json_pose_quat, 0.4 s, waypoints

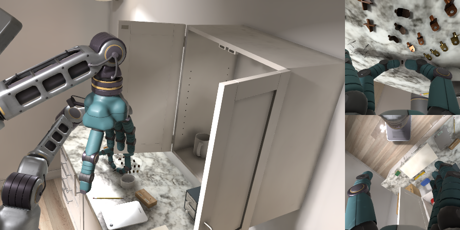R 444 88 716, 0 0 -100, 0 100 0, 202, tips 0 -119 232, 37 116 235, 0 116 235, -37 116 235. L 93 974 6, -22 -16 -96, 91 -38 -14, 14, tips 0 22 207, 37 -164 207, 0 -20 210, -37 -164 207. Camera 822 -702 1311, -21 88 -43, 96 28 10
{"right": {"position": [0.444, 0.088, 0.716], "rotation": [0.001, 0.001, -1.000, 0.001], "gripper": 0.202, "thumb": [0.000, -0.119, 0.232], "index": [0.037, 0.116, 0.235], "middle": [0.000, 0.116, 0.235], "ring": [-0.037, 0.116, 0.235]}, "left": {"position": [0.093, 0.974, 0.006], "rotation": [0.006, 0.820, 0.556, -0.137], "gripper": 0.014, "thumb": [0.000, 0.022, 0.207], "index": [0.037, -0.164, 0.207], "middle": [0.000, -0.020, 0.210], "ring": [-0.037, -0.164, 0.207]}}

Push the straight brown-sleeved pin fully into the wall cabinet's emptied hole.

{"right": {"rotation": [0.000, 0.001, -1.000, 0.001]}, "left": {"position": [0.091, 0.974, 0.004], "rotation": [0.006, 0.820, 0.556, -0.138], "gripper": 0.009, "thumb": [0.000, 0.019, 0.208], "middle": [0.000, -0.016, 0.210]}}
